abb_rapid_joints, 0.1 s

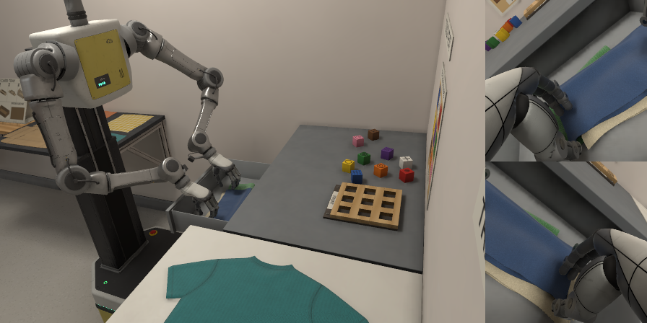R joints 9 16 -59 86 -23 -58 72, 489 -50 693, 5 1 -100, 100 4 5, 38, tips 14 23 134, 25 77 135, 7 78 135, -11 78 131. L joints 38 40 -103 96 -14 -61 116, 483 146 700, 6 0 -100, -100 3 -6, 48, tips 13 -19 134, 25 -83 135, 7 -83 135, -12 -83 131. Torso joints 838. Base. Camera 1180 -1021 1528, -41 78 -47, 91 41 -11
T_ROB_R: MoveAbsJ [8.8,15.8,-59.2,85.8,-23.3,-58.1,71.8], vmax, fine, tool0;
T_ROB_R: g_MoveTo 37.7;
T_ROB_R: Set_thumb [14.1,23.5,134.1];
T_ROB_R: Set_index [24.6,77.1,135.1];
T_ROB_R: Set_middle [6.8,77.5,135.2];
T_ROB_R: Set_ring [-11.3,77.8,131.3];
T_ROB_L: MoveAbsJ [37.5,39.9,-102.7,95.7,-13.6,-61.2,115.7], vmax, fine, tool0;
T_ROB_L: g_MoveTo 48.1;
T_ROB_L: Set_thumb [13.3,-18.6,134.0];
T_ROB_L: Set_index [25.3,-83.0,135.1];
T_ROB_L: Set_middle [6.8,-82.7,135.3];
T_ROB_L: Set_ring [-11.5,-83.3,131.0];
Set_torso [837.9];
Set_base [0.0,0.0,0.0];

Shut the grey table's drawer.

T_ROB_R: MoveAbsJ [8.7,16.1,-59.0,87.1,-22.8,-59.0,71.1], vmax, fine, tool0;
T_ROB_R: g_MoveTo 37.9;
T_ROB_R: Set_thumb [14.2,23.8,134.1];
T_ROB_R: Set_index [24.6,77.7,135.5];
T_ROB_R: Set_middle [6.8,77.1,135.1];
T_ROB_R: Set_ring [-11.2,78.0,131.5];
T_ROB_L: MoveAbsJ [37.8,40.3,-102.5,96.9,-13.1,-61.8,115.1], vmax, fine, tool0;
T_ROB_L: g_MoveTo 48.0;
T_ROB_L: Set_thumb [13.3,-18.1,133.8];
T_ROB_L: Set_index [25.3,-83.1,135.1];
T_ROB_L: Set_middle [6.8,-82.8,135.3];
T_ROB_L: Set_ring [-11.5,-83.6,131.7];
